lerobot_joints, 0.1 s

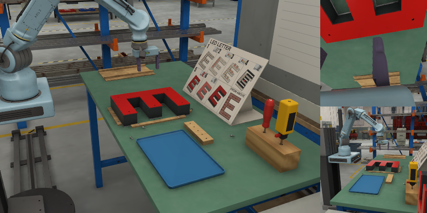R joints 42 35 31 98 -38 60 -108, 548 -188 200, 2 0 -100, -100 1 -2, 72. Torso joints 579. Base. Camera 122 -1405 622, 36 83 -42, 92 -39 1
{"j1.pos": 42.2, "j2.pos": 35.5, "j3.pos": 30.8, "j4.pos": 98.4, "j5.pos": -38.1, "j6.pos": 59.9, "j7.pos": -108.2, "grip.pos": 100, "t1.pos": 579.2, "forward.pos": 0.0, "left.pos": 0.0, "turn_left.pos": 0.0}

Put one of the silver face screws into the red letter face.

{"j1.pos": 41.3, "j2.pos": 35.8, "j3.pos": 30.1, "j4.pos": 97.7, "j5.pos": -37.8, "j6.pos": 60.1, "j7.pos": -105.8, "grip.pos": 100, "t1.pos": 579.1, "forward.pos": 0.0, "left.pos": 0.0, "turn_left.pos": 0.0}
